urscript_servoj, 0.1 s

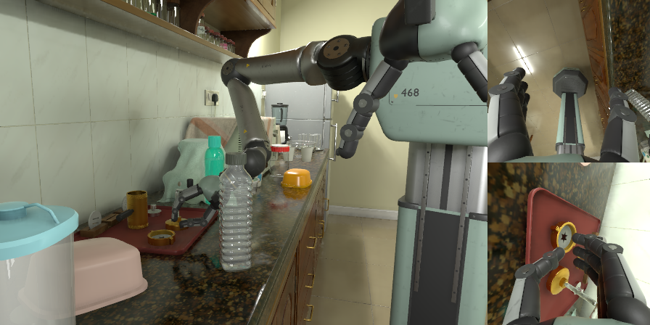R joints 34 94 -105 131 51 -62 84, 360 -535 903, 58 -53 -61, 45 -42 79, 12, tips 0 -15 144, 23 14 146, 0 14 146, -23 14 146. L joints 128 8 -124 81 -69 41 -111, 585 63 1151, 0 0 -100, 0 -100 0, 126, tips 0 76 145, 23 -74 147, 0 -74 147, -23 -74 147. Torso joints 786. Base. Camera 964 137 1191, -78 -61 -16, -61 79 1
servoj([0.6011, 1.6350, -1.8365, 2.2874, 0.8941, -1.0889, 1.4715]) # right
rq_move(231) # right
set_thumb([0.000, -0.015, 0.144]) # right
set_index([0.023, 0.014, 0.146]) # right
set_middle([0.000, 0.014, 0.146]) # right
set_ring([-0.023, 0.014, 0.146]) # right
servoj([2.2259, 0.1401, -2.1639, 1.4050, -1.2078, 0.7158, -1.9416]) # left
rq_move(0) # left
set_thumb([0.000, 0.076, 0.145]) # left
set_index([0.023, -0.074, 0.147]) # left
set_middle([0.000, -0.074, 0.147]) # left
set_ring([-0.023, -0.074, 0.147]) # left
set_torso([0.786])
set_base([0.000, 0.000, 0.0000])

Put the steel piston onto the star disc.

servoj([0.6705, 1.7572, -1.7620, 2.3500, 0.5018, -1.0884, 1.7214]) # right
rq_move(200) # right
set_thumb([0.000, -0.024, 0.144]) # right
set_index([0.023, 0.023, 0.146]) # right
set_middle([0.000, 0.023, 0.146]) # right
set_ring([-0.023, 0.023, 0.146]) # right
servoj([2.2267, 0.1426, -2.1629, 1.4085, -1.2076, 0.7144, -1.9404]) # left
set_base([0.000, 0.000, -0.0003])
